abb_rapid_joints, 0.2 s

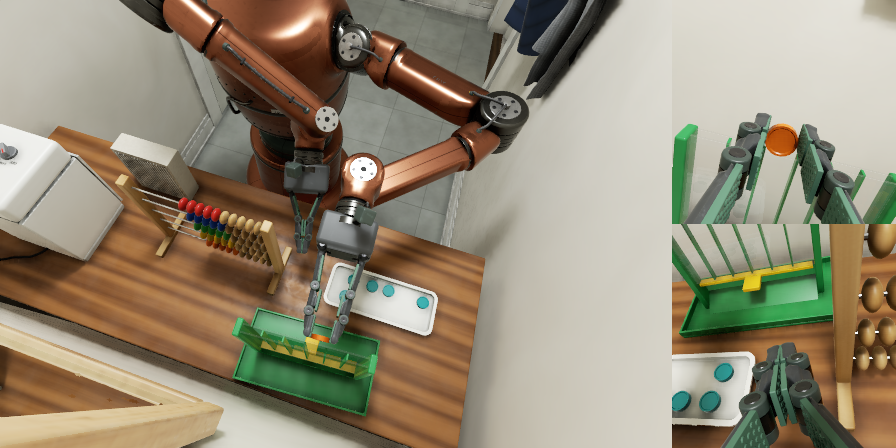R joints 147 7 -105 87 -110 60 -69, 608 270 123, 80 20 -57, 25 -97 0, 0. L joints 58 90 -44 121 5 -51 91, 792 381 302, 99 6 -9, 6 -100 0, 28. Torso joints 178. Camera 883 405 867, -42 -10 -90, -31 95 4
T_ROB_R: MoveAbsJ [146.7,6.7,-105.5,86.7,-109.7,60.2,-68.8], vmax, fine, tool0;
T_ROB_R: g_MoveTo 0.0;
T_ROB_L: MoveAbsJ [58.4,89.6,-44.1,121.0,5.2,-50.8,90.9], vmax, fine, tool0;
T_ROB_L: g_MoveTo 28.2;
Set_torso [177.8];

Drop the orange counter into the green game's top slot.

T_ROB_R: MoveAbsJ [146.6,6.6,-105.6,86.7,-109.8,60.1,-68.7], vmax, fine, tool0;
T_ROB_L: MoveAbsJ [55.7,84.8,-43.0,117.3,-5.5,-49.9,94.7], vmax, fine, tool0;
T_ROB_L: g_MoveTo 18.0;
